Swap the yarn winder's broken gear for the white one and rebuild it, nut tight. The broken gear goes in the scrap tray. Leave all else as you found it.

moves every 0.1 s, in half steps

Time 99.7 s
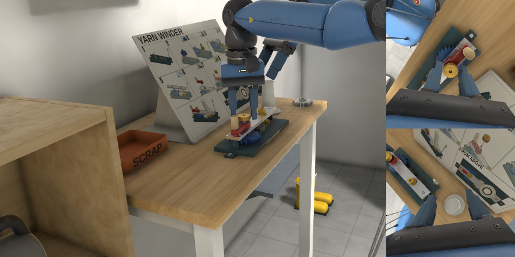C520 R545564523448583479462499592062e642518491 L525576465500600500401500515036e580516407

L501500501500618500500
L501500501500618500500
L501500499500618500500
L501500499501618501500
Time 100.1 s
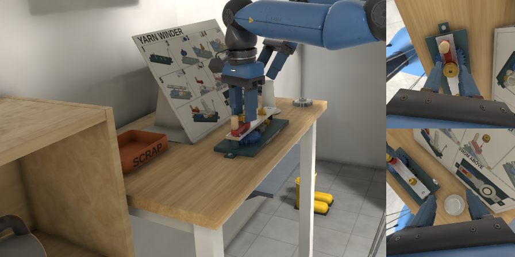C520 R545564523448583479462499592062e642518491 L525576465501600500450500587036e580516408

L500500500501618501500
L500498500500610500464
L500498500500568500500
hold
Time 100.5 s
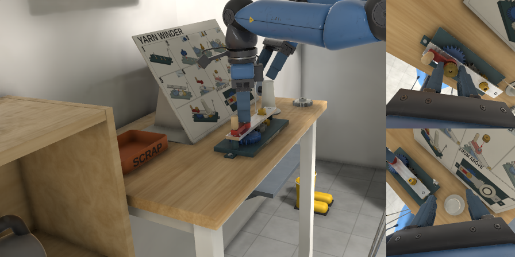C520 R545564523448583479462499592062e642518491 L525576465500600500512500599028e580516407

hold
L500500500
L500500500500500500500
L500500500500492500500
L500500500500450500500
